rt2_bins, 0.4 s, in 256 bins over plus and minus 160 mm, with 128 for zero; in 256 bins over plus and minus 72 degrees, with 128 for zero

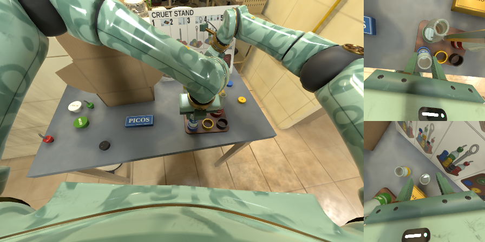R 658 -67 107, 16 38 -91, 91 -41 0, 58. L 391 -33 99, 21 3 -98, 11 -99 0, 35. Base. Camera 145 3 471, 51 2 -86, 4 -100 0

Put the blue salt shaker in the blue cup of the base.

0 128 128 128 128 128 128 120 128 128 120 128 128 128 197 128 128 128
